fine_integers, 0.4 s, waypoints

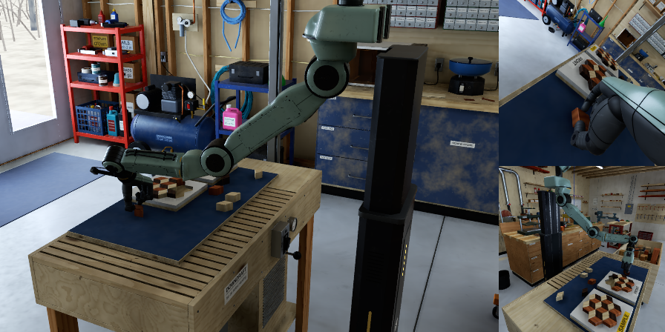R 739 24 37, -1 0 -100, 6 -100 0, 12, tips 23 33 129, 24 77 131, 8 52 85, -13 49 75. Base. Camera -304 1361 827, 39 -85 -36, -91 -41 0
73879,2359,3739,-31390,-937,113,1228,2262,3334,12904,2357,7741,13073,809,5204,8453,-1330,4862,7482,0,0,0

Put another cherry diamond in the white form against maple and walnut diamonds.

73895,2357,3990,-31389,-936,114,0,2264,4024,12634,2447,7046,12834,809,5203,7854,-1330,4976,7038,-2,0,-1
